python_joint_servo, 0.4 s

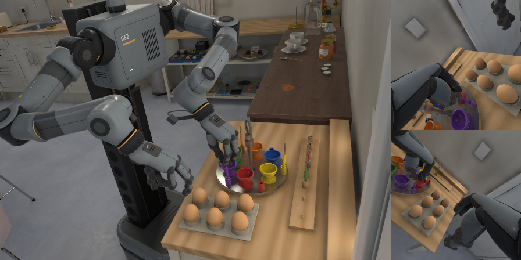R joints -4 66 3 119 65 -64 5, 521 -378 167, 0 0 -100, 94 34 0, 67, tips 16 5 123, 27 88 125, 6 89 125, -13 40 66. L joints 80 13 -77 75 -140 73 -101, 549 -171 116, 7 1 -100, -99 11 -7, 0, tips 17 -37 123, 24 -53 125, 6 -55 124, -13 -42 57. Torso joints 682. Base. Camera 971 -782 655, -56 66 -50, 81 57 -14
right.servo_j([-0.067, 1.154, 0.047, 2.080, 1.137, -1.110, 0.092])
right.gripper.move(0.067)
right.move_thumb(0.016, 0.005, 0.123)
right.move_index(0.027, 0.088, 0.125)
right.move_middle(0.006, 0.089, 0.125)
right.move_ring(-0.013, 0.040, 0.066)
left.servo_j([1.400, 0.228, -1.348, 1.305, -2.442, 1.277, -1.770])
left.gripper.move(0.000)
left.move_thumb(0.017, -0.037, 0.123)
left.move_index(0.024, -0.053, 0.125)
left.move_middle(0.006, -0.055, 0.124)
left.move_ring(-0.013, -0.042, 0.057)
torso.move(0.682)
base.move(0.000, 0.000, 0.000)

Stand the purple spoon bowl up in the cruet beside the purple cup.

right.servo_j([-0.068, 1.154, 0.048, 2.081, 1.137, -1.110, 0.092])
right.move_thumb(0.017, 0.005, 0.123)
right.move_index(0.028, 0.088, 0.124)
left.servo_j([1.399, 0.228, -1.349, 1.305, -2.443, 1.277, -1.769])
left.gripper.move(0.015)
left.move_thumb(0.017, -0.029, 0.123)
left.move_index(0.025, -0.065, 0.125)
left.move_middle(0.006, -0.064, 0.124)
left.move_ring(-0.013, -0.041, 0.060)
